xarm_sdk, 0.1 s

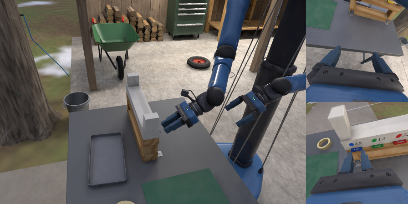R 680 56 1000, 82 -23 -52, -27 -96 0, 25. L 366 129 988, 71 -31 -63, -34 -94 7, 94. Base. Camera 1083 565 1578, -45 -68 -58, -85 52 4
right.set_servo_cartesian([680.5, 56.1, 1000.0, 179.9, -58.6, -15.3])
right.set_gripper_position(226)
left.set_servo_cartesian([366.0, 129.5, 987.6, 173.7, -50.4, -15.1])
left.set_gripper_position(850)
base.move(0.0, 0.0, 0.0)

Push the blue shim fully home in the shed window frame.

right.set_servo_cartesian([651.4, 63.4, 1019.8, 179.4, -54.3, -15.0])
right.set_gripper_position(531)
left.set_servo_cartesian([364.5, 129.4, 988.2, 173.7, -50.5, -15.2])
base.move(-0.2, 0.1, 0.0)
